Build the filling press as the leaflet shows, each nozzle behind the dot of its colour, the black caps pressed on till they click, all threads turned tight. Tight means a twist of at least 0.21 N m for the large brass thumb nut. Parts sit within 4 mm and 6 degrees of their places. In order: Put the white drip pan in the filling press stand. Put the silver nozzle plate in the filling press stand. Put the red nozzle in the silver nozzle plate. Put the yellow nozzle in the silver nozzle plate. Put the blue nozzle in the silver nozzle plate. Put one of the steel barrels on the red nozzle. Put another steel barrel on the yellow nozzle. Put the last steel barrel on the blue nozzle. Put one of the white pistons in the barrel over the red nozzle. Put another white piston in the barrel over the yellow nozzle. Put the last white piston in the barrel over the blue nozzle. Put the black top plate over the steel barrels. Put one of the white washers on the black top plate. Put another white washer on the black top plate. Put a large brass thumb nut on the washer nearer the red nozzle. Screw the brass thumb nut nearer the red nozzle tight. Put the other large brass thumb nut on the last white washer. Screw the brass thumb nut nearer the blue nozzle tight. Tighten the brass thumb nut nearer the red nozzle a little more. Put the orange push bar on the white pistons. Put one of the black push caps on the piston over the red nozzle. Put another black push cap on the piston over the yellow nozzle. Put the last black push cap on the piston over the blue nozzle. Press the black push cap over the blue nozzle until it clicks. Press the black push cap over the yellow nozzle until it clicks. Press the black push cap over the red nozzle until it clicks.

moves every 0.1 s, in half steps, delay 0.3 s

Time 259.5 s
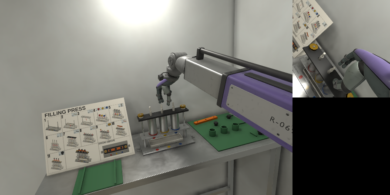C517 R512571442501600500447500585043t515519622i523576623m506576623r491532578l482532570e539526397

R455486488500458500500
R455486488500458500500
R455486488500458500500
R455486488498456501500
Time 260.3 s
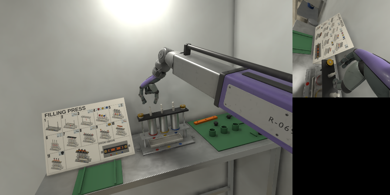C517 R493566438500600500407500538043t515519622i523576623m506576623r491532578l482532570e529521408

R462544490501462502500
R478562493498474501500
R490566495
R500554497
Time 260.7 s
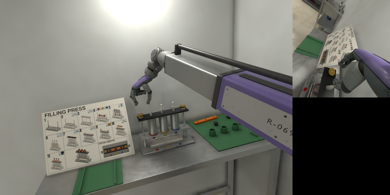C517 R484568436500600501401500511043t515519622i523576623m506576623r491532578l482532570e521524414

R502538499
R502518499
hold
R503498497
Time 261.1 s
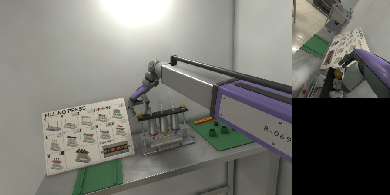C517 R481579435500600500400500502043t515519622i523576623m506576623r491532578l482532570e520533415

hold
hold
hold
hold
hold
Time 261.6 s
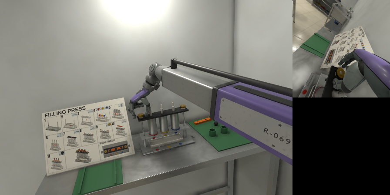C517 R481581435500600500400500503043t515519622i523576623m506576623r491532578l482532570e520535415

hold
R504496499t500503500i500497500m500496500
Rt500504500i500496500m500495500
Rt500504500i500496500m500495500
Rt500504500i500496500m500495500
Rt500504500i500496500m500495500
Rt500504500i500496500m500495500
Rt500504500i500496500m500495500
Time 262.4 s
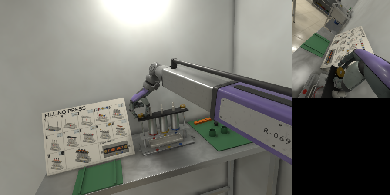C517 R482581435500600500400500503034t515523622i523572623m506571623r491532578l482532570e520535415

Rt500504500i500496500m500495500
Rt500499500i500496500m501500500
Rt500499500i500496500
Ri500495500m500500499
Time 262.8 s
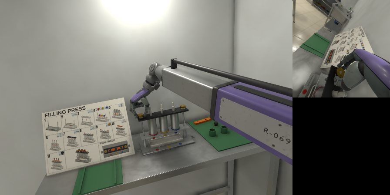C517 R482581435500600500400500503026t515526622i523567623m506567623r491532578l482532570e520535415

Rt500501500i500498500m500498499
Rt501510498i499496499m499493498r500499498l500500499
Rt501515495i499494498m500491497r500499496l501499496
Rt501516495i499493498m500491497
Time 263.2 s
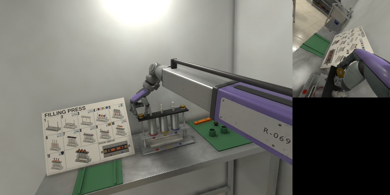C517 R482581435500600500400500503025t515525622i524564623m506567623r491532578l482532570e520535415

Rt502517494i499491498m500490496r500499496l502499496
Rt502520493i498490497m499488495r500499496l502500496
Rr500499496l502500496
R502496499500516500500t502521492i498490497m499487495r500499496l501499496
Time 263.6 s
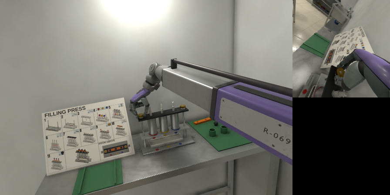C517 R482581435500600500400500503022t515528622i524563623m507566623r492531575l483531566e520535415

R502496499500544500500t503524491i499489497m499486495r500499496l500499496
R502496499501568502500t503527489i498487496m499485494r500499496l500499496
R501496502501578502500t505528488m499484493r500499496
R501496502501578502500t508528488r500499496l500500498
R501496502502580499500m500483493r500500496
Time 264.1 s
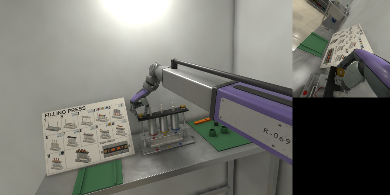C517 R482581435500600500402500520021t513528622i524562622m506566623r492529570l483530560e520535409

R503496503502580499500
R503496503500582500500
R504496502501580502500t509528488i497487496r500500497l501501500
R504496502500580500500
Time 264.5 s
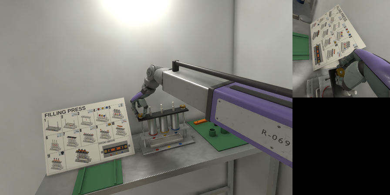C517 R481581435500600500421500561020t512529621i524562622m506566623r492528567l483530558e518535399

R504498502500580500500
R504496502500580500500
R506496500502566499500
R506496500502538499500
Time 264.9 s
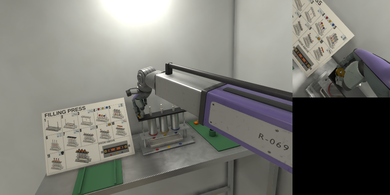C517 R481581436499600500468500595021t512529621i524562622m507566623r492529565l483531556e507535389

hold
Rt511528488i497486496
hold
R504496499500506500500
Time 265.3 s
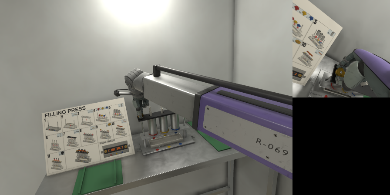C517 R481581436500600501503499600021t512528621i524562622m507566623r492529565l483531556e500535388

R506498500500532500500
R506498500499556498500t512529487
R506496500499548498500
R503496500500524500500
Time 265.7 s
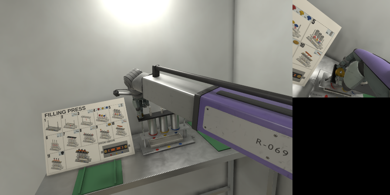C517 R481581436500600501510499599021t512528622i524563623m507566623r492529565l483531556e498535388

hold
hold
Rt504527488m498485493
R505498496498508501500
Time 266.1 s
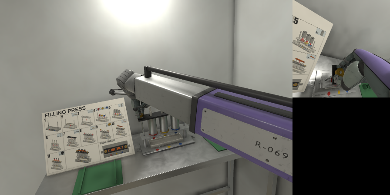C517 R481581436500600501531499595019t520529621i523561622m507564623r492529565l483531556e493535389

R506498498498522501500t502527489
R506498498499526498500
hold
hold
R507498496498502501500
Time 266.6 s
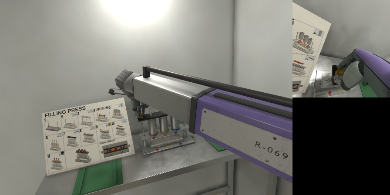C517 R481581436499600501538499592019t518529621i523561622m506564623r492529565l483531556e491535389

hold
hold
R507498496499472498500t503521492i499491497m500488495
R507498496499448498500t501507498i500497499m500496498r500500499l500500501
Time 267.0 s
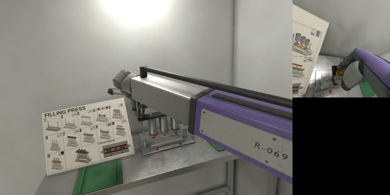C517 R481581436500600501542500591019t517529621i523561622m506565623r492529565l483531556e489535390

R506496495500454500500t499500500i500501500m500501500r500500501l499500500
Rt498499500r499500500l501500500
R503498497t497499500i499500500m500501500r500500499l501500500
R503498497498498501500t498499500m500501500r500500499l501500500
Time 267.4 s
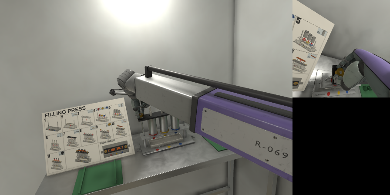C517 R481581436500600501521499598021t520528622i524563623m506565623r492529565l483531556e495535388

Rt498498500i499502500m500503500
Rt498494500i500507500m500507500r500500503l500499504
Rt497490500i500513500m500509500r500499505l499500509
Rt498493500r499502509l499500507
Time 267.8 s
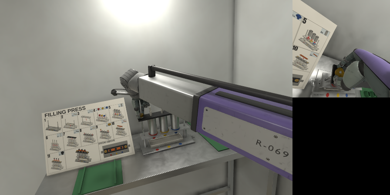C517 R482581436500600500518500598025t518526622i523565623m506567623r492529565l483531556e496535388

Rt499497500i500506500r499502507l499502509
Rr499501504
Rr500501503l500501506
R503490500r500501503
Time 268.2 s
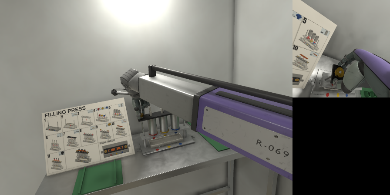C517 R482581436500600500518500598043t515518622i523577623m506576623r492530573l482531564e496535388

R503478500
R503468497l500501502
R503466497
R503472497
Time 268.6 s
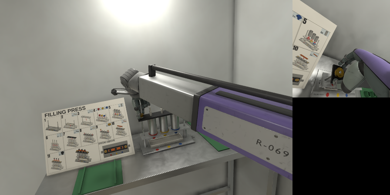C517 R482580436500600500518500598043t515518622i523576623m506576623r492531577l482532570e496534388

hold
hold
R502498499
hold
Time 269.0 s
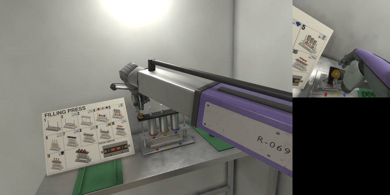C517 R482575436500600500518500598043t515518622i523576623m506576623r491531578l482532570e496529388

hold
Rt500497501i500504500m500497499
Rt500489502i498513500m499487496
Rt500479501i495522497m499469480
Rt500476500i495522496m500467470
Rt500481498i494515495m501477475
Rm501489481
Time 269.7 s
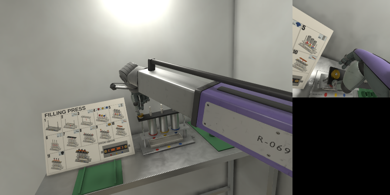C517 R482575436500600500518500598049t515512623i522584623m506568621r491531578l482532570e496530388

Rm501495490
hold
R502494499t500502500i500498500
R503478500t500506500i500495501
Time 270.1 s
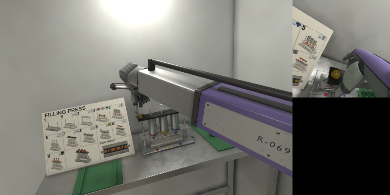C517 R482575436500600500518500598065t515490622i516603619m506538589r491531578l482532570e496530388

R506456500t500509500i500492502
R515428505500498500500t500511500i500492503
R528410510500496500500t500511500
R552412523500492500500t500511500i500496501
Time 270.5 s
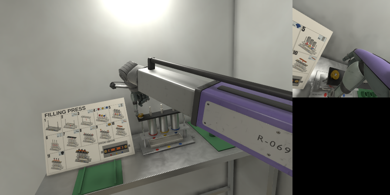C517 R482571436500600500518500598057t515495622i516599620m507536587r491531578l482532570e496526389

R578432535500490500500t500511500i500495501
R599466547500488500500t500509500i500492501
R606494551500486500500t500507500i500492501
R607520553502486499500t500505500i500492501
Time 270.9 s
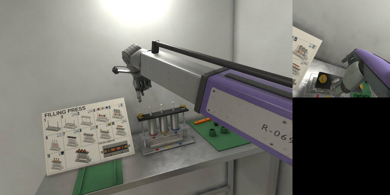C517 R488557439500600500514500599043t515507622i516593622m507536587r491531578l482532570e500516391

R606534551502486499500i499491501
R601544550502486499500t499503500i499492500
R600550548501486502500t500504500i500496500
R596556546501486502500t500506500i500495500
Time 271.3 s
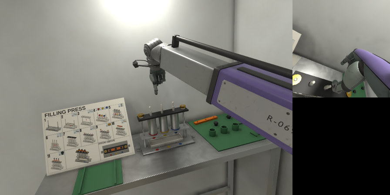C517 R510558451500600500504500600028t515516622i516582623m507536587r491531578l482532570e523515401

R595558545500488500500i500498500
R595560545500488500500t500499500i500496500
R595560545502488499500t500499500i500497500
R595560545502488499500t500500499i500497500
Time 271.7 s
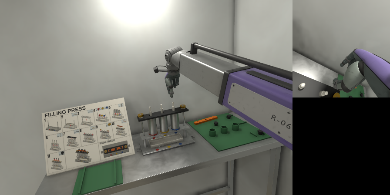C517 R526568459500600500496500600021t515520622i515576623m507536587r491531578l482532570e537522407

R595560545502488499500t500507499i500492499m500499499r500500499l501500499
R593560543501488502500t500502500i499500500m499500500r499500500l501500500
R593562543501486502500i500501500r499500500
R592562545500486500500i500504500m500500501r500500501
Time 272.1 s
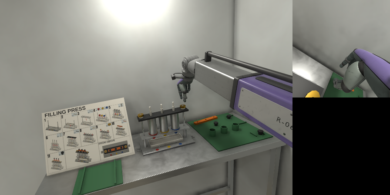C517 R544580468500600500487500599019t515521622i515572623m507536587r491531578l482532570e554532415

R592564545500488500500r501500500
R588568543500490500500
R581574538502490499500r500500499
R570584532502490499500
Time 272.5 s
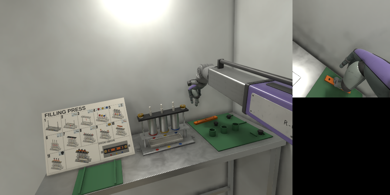C517 R562592477500600500478500598017t515523622i515572623m506536587r491531579l482532570e572543424

R555584524502492499500
R534572515
R517552507500498500500
R504526499
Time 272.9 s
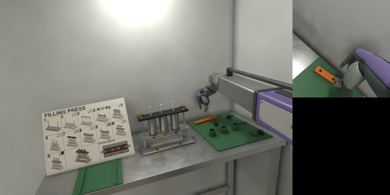C517 R578610485500600500471500596017t515523622i515572623m506536587r491531578l482532570e589559434

hold
R500498497
hold
hold
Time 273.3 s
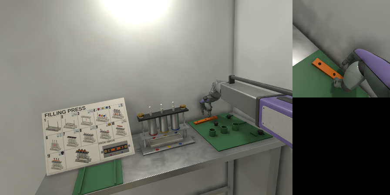C517 R580617486500600500470500595017t515523622i515572623m506536587r491531578l482532570e591565435

hold
hold
R499496498
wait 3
R502510499
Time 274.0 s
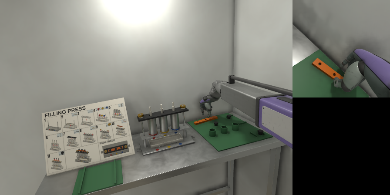C517 R580617486500600500470500595017t515523622i515572623m506536587r491531578l482532570e591566435

R502524499
R500534497
R500534497
R500526497
R502514499
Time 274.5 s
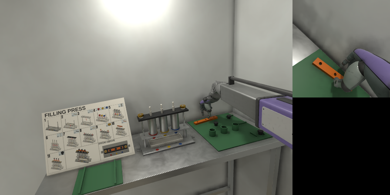C517 R579619486500600500470500595017t515523622i515572623m506536587r491531578l482532570e591567436

R502504499
hold
hold
Rt500502500i500501500
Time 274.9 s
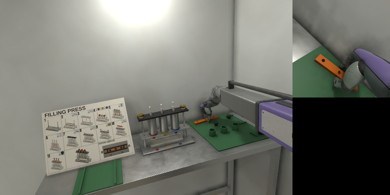C517 R579625486500600500470500595017t515523622i515572623m506536587r491531578l482532570e590572435

Rt500505500i500498500
Rt500505500
Rt500505500
Rt500504500i500498500
Rt500504500i500497500
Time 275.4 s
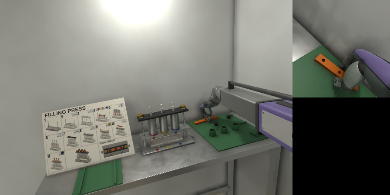C517 R579625486500600500470500595014t515525622i515572623m506536587r491531578l482532570e590572436

Rt500504500
Rt500504500i500497500
Rt500504500i500497500
Rt500501499i499500500
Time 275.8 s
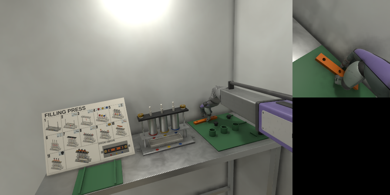C517 R579625486500600500470500595007t515530622i515569623m506536587r491531578l482532570e590572435

Rt501507497i501493499m500500498r500499498l500500499
Rt501514495i502486497m500498496r500499496l501499496
R500494497t502517494i503482496m500498496
R500478497m500498496r500499496l502499496
